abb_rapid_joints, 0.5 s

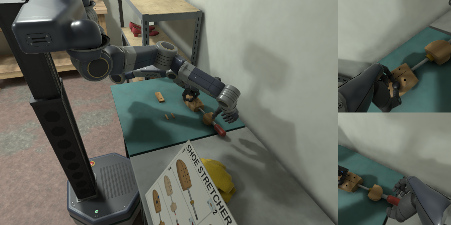R joints -16 77 99 67 -47 -80 -56, 590 -252 911, -20 37 -91, 98 10 -18, 45, tips 15 17 124, 21 77 125, 4 77 125, -13 77 121, -28 80 110. L joints -25 30 -11 70 -19 -72 43, 559 -16 838, 0 0 -100, -99 -10 0, 9, tips 17 -30 107, 18 -63 108, 6 -45 63, -10 -43 56, -22 -41 51. Torso joints 625. Base. Camera 89 -847 1556, 29 70 -65, 94 -35 4
T_ROB_R: MoveAbsJ [-16.1,76.9,99.0,66.7,-46.8,-80.4,-56.0], vmax, fine, tool0;
T_ROB_R: g_MoveTo 45.0;
T_ROB_R: Set_thumb [15.2,17.0,124.0];
T_ROB_R: Set_index [21.0,76.9,125.0];
T_ROB_R: Set_middle [3.9,77.1,124.9];
T_ROB_R: Set_ring [-12.7,76.9,121.2];
T_ROB_R: Set_little [-27.8,79.8,109.5];
T_ROB_L: MoveAbsJ [-24.9,30.2,-10.6,70.0,-19.2,-71.7,42.9], vmax, fine, tool0;
T_ROB_L: g_MoveTo 9.4;
T_ROB_L: Set_thumb [17.2,-29.6,106.8];
T_ROB_L: Set_index [17.6,-62.9,108.5];
T_ROB_L: Set_middle [6.3,-45.1,62.9];
T_ROB_L: Set_ring [-10.2,-42.5,55.8];
T_ROB_L: Set_little [-21.9,-41.5,50.8];
Set_torso [624.6];
Set_base [0.0,0.0,0.0];

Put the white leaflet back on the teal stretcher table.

T_ROB_R: MoveAbsJ [-11.7,84.9,89.0,73.8,-57.3,-95.2,-59.4], vmax, fine, tool0;
T_ROB_R: g_MoveTo 46.1;
T_ROB_R: Set_thumb [15.3,16.4,124.0];
T_ROB_R: Set_index [21.0,77.5,125.0];
T_ROB_R: Set_middle [3.9,77.6,124.9];
T_ROB_R: Set_ring [-12.6,77.4,121.2];
T_ROB_R: Set_little [-27.7,80.2,109.5];
T_ROB_L: MoveAbsJ [-23.0,25.7,-10.2,83.0,-18.1,-78.8,37.7], vmax, fine, tool0;
T_ROB_L: g_MoveTo 28.0;
T_ROB_L: Set_thumb [15.6,-16.5,106.6];
T_ROB_L: Set_index [16.6,-76.8,107.5];
T_ROB_L: Set_middle [6.3,-43.6,69.0];
T_ROB_L: Set_ring [-10.1,-40.4,59.4];
T_ROB_L: Set_little [-20.9,-39.5,54.8];
Set_base [-0.1,-0.1,0.0];
